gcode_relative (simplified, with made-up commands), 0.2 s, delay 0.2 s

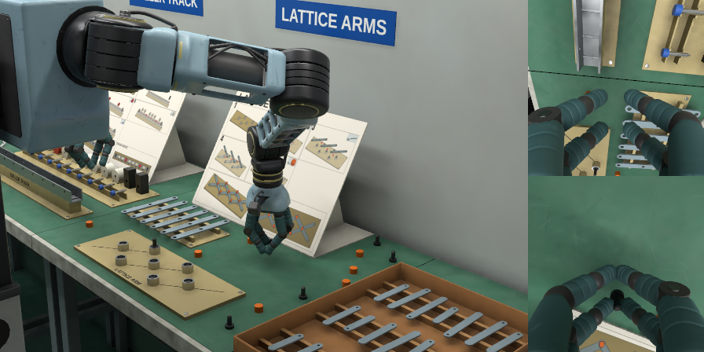R 459 -128 39, 5 3 -100, -50 87 0, 0, tips 19 -6 131, 19 6 131, -19 11 131, -19 -9 131. L 326 335 131, 1 -14 -99, 100 9 0, 14, tips 19 15 131, 19 -15 131, -19 -15 131, -19 15 131. Base. Camera -491 -1167 662, 63 70 -32, 74 -67 1

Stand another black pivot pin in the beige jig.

T1 G91 G1 X-36.7 Y22.9 Z4.1 A0.0 B0.0 C0.0 S0.4
T2 G91 G1 X0.0 Y0.0 Z0.0 A0.0 B0.0 C0.0 S14.9
